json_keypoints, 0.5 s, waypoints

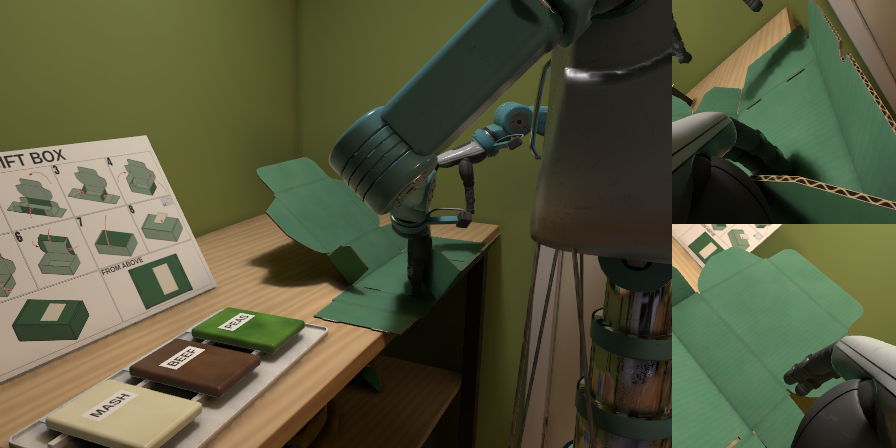R 421 -180 915, 9 21 -97, 86 48 18, 96, tips 15 -12 123, 21 106 124, 4 106 125. L 358 24 816, 2 -3 -100, -49 87 -3, 65, tips 14 -5 124, 21 -87 125, 4 -83 125. Base. Camera -160 946 1181, 59 -77 -24, -80 -61 0
{"right": {"points": [410.5, -205.2, 1032.2, 371.0, -207.3, 904.9, 470.8, -152.1, 925.9], "thumb": [15.2, -12.1, 122.9], "index": [21.5, 106.0, 124.1], "middle": [3.7, 106.2, 125.4]}, "left": {"points": [356.2, 27.3, 935.7, 337.3, 60.8, 814.4, 378.8, -12.8, 817.0], "thumb": [13.9, -5.2, 124.4], "index": [21.2, -86.5, 125.4], "middle": [3.9, -82.9, 124.6]}, "base": [0.0, 0.0, 0.000]}

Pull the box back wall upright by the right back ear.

{"right": {"points": [416.8, -252.0, 1018.1, 373.2, -229.7, 894.1, 487.1, -215.4, 910.9], "thumb": [15.1, -11.4, 123.6], "index": [21.5, 106.2, 124.4], "middle": [3.7, 106.0, 125.4]}, "left": {"points": [355.6, 28.4, 924.0, 339.3, 57.8, 803.7, 373.4, -2.8, 804.3], "thumb": [15.0, -16.2, 124.4], "index": [21.2, -82.6, 125.2], "middle": [3.9, -81.9, 124.6]}, "base": [0.1, 0.1, 0.000]}
